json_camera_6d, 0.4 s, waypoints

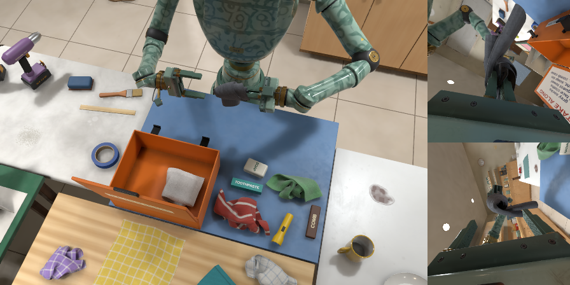R -48 -196 1315, 96 18 -20, 9 49 87, 100. L 93 -173 1280, -96 -15 24, -19 97 -14, 9. Base. Camera 1368, -2 -48 -88
{"right": {"position": [-0.048, -0.196, 1.315], "rotation": [-0.251, 0.855, -0.455, 0.087, 0.488, 0.869], "gripper": 0.100}, "left": {"position": [0.093, -0.173, 1.280], "rotation": [0.213, 0.179, 0.961, -0.191, 0.972, -0.138], "gripper": 0.009}, "base": [0.000, 0.000, 0.000]}

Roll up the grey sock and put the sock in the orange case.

{"right": {"position": [-0.048, -0.196, 1.315], "rotation": [-0.251, 0.855, -0.454, 0.087, 0.487, 0.869], "gripper": 0.100}, "left": {"position": [0.093, -0.173, 1.280], "rotation": [0.274, -0.228, 0.934, -0.089, 0.961, 0.260], "gripper": 0.007}, "base": [0.000, 0.000, 0.000]}
